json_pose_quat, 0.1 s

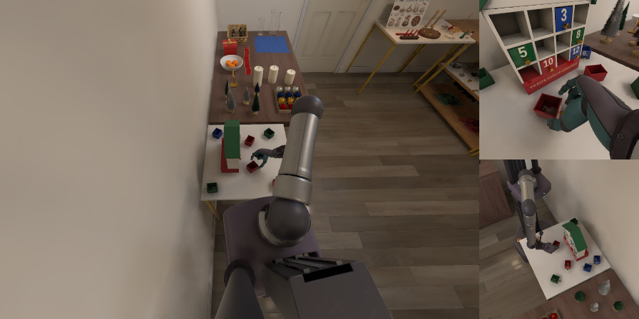R 462 -50 54, -26 54 -80, 90 43 0, 40, tips 15 9 124, 15 84 126, 7 44 74, -10 40 66, -22 39 60. Base. Camera 8 140 935, 49 -9 -87, -19 -98 0
{"arm": {"position": [0.462, -0.050, 0.054], "rotation": [0.269, -0.505, -0.802, -0.170], "gripper": 0.040, "thumb": [0.015, 0.009, 0.124], "index": [0.015, 0.084, 0.126], "middle": [0.007, 0.044, 0.074], "ring": [-0.010, 0.040, 0.066], "little": [-0.022, 0.039, 0.060]}, "base": [0.000, 0.000, 0.000]}

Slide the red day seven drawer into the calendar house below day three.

{"arm": {"position": [0.462, -0.050, 0.037], "rotation": [0.269, -0.508, -0.800, -0.170], "gripper": 0.034, "thumb": [0.015, 0.013, 0.124], "index": [0.015, 0.079, 0.126], "little": [-0.021, 0.039, 0.060]}}
